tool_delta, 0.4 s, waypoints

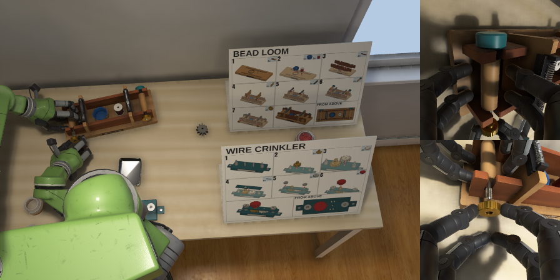R -423 1432 554, 5 67 74, 92 -32 23, 22, tips 18 -19 146, 18 19 146, -18 8 142, -18 -7 143. L -451 1421 641, 56 82 14, 79 -57 20, 38, tips 18 25 147, 18 -29 148, -18 -29 147, -18 27 147. Base. Camera 1469, 0 93 37, 100 0 0

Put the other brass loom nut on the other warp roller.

R500500500500500500485t500509497i500488496m500499500r500500499 L500501499500500500495t500499500i500504499m500505500r500497500 B500500500
